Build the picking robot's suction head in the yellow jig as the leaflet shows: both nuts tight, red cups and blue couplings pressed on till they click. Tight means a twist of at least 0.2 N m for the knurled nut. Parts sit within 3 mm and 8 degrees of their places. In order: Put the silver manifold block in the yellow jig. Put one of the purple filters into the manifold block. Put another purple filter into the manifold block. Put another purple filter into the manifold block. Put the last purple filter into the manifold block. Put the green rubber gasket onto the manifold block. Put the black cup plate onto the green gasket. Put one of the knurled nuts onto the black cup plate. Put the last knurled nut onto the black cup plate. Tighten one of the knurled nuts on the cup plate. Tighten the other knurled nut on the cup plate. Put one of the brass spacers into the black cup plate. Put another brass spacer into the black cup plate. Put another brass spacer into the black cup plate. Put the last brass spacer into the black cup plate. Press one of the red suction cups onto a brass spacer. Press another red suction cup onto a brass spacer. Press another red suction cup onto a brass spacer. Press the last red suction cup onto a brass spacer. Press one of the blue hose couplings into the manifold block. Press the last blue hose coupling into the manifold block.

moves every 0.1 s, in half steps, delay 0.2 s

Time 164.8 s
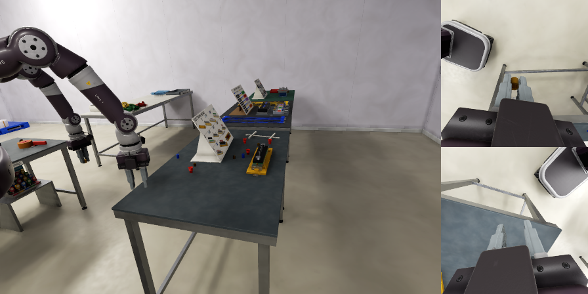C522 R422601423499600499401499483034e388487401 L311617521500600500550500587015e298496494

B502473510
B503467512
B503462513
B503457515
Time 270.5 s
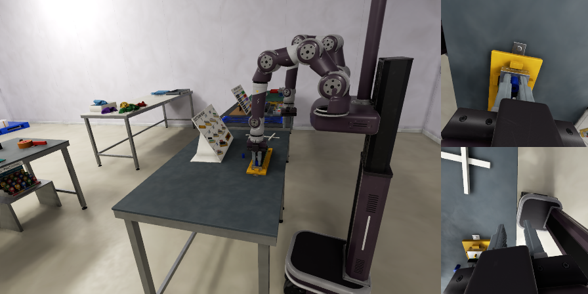C522 R600616607500600500599500489034e612490597 L538633518500600500404500529015e552508509

hold
hold
L499494498500500500512
hold
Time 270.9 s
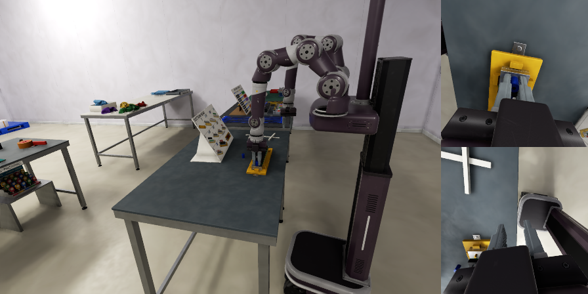C522 R600615607500600500599500489034e612490597 L538633517500600500404500529015e552508509

hold
hold
hold
L502498499
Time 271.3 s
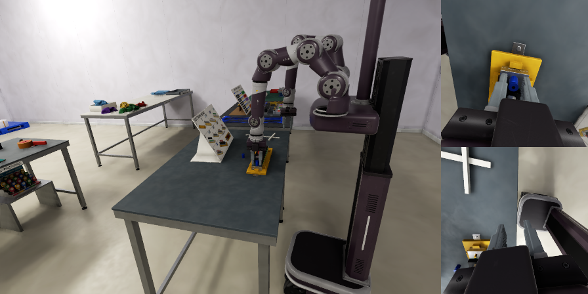C522 R600615607500600500599500489034e612490597 L538633517500600500404500529027e552507509

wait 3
L501488498
L502474499
L499456502
L497444509500500500506
